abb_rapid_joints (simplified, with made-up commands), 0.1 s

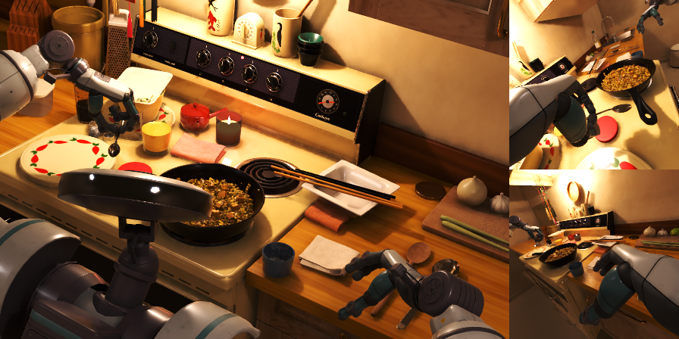R joints 117 99 -69 133 -49 44 -163, 503 -261 122, -17 69 -70, 94 33 11, 98, tips 21 -1 153, 30 117 155, 6 117 155. L joints 129 81 -76 91 129 -76 -42, 680 477 123, 0 -24 -97, -56 81 -20, 0, tips 25 -49 133, 27 -69 136, 9 -54 88. Torso joints 277. Camera -703 -734 1173, 73 43 -53, 54 -84 7
T_ROB_R: MoveAbsJ [116.8,99.2,-69.1,133.5,-49.2,44.2,-162.8], v10, fine, tool0;
T_ROB_R: g_MoveTo 97.8;
T_ROB_R: Set_thumb [21.2,-1.4,153.4];
T_ROB_R: Set_index [30.1,116.8,155.0];
T_ROB_R: Set_middle [5.7,116.8,154.9];
T_ROB_L: MoveAbsJ [128.9,80.6,-75.5,91.2,128.9,-75.8,-41.7], v10, fine, tool0;
T_ROB_L: g_MoveTo 0.0;
T_ROB_L: Set_thumb [24.8,-49.2,132.9];
T_ROB_L: Set_index [27.5,-69.2,135.9];
T_ROB_L: Set_middle [9.0,-54.3,88.2];
Set_torso [277.3];

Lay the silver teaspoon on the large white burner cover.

T_ROB_R: MoveAbsJ [116.8,99.1,-69.1,133.4,-49.3,44.2,-162.7], v10, fine, tool0;
T_ROB_R: g_MoveTo 98.0;
T_ROB_R: Set_thumb [21.1,-1.3,153.4];
T_ROB_R: Set_index [30.1,117.0,155.0];
T_ROB_R: Set_middle [5.7,117.0,154.9];
T_ROB_L: MoveAbsJ [129.0,81.2,-75.9,88.1,126.6,-79.7,-35.1], v300, fine, tool0;
T_ROB_L: g_MoveTo 0.4;
T_ROB_L: Set_thumb [25.4,-51.5,131.8];
T_ROB_L: Set_index [27.4,-66.1,134.1];
T_ROB_L: Set_middle [9.0,-54.3,88.3];
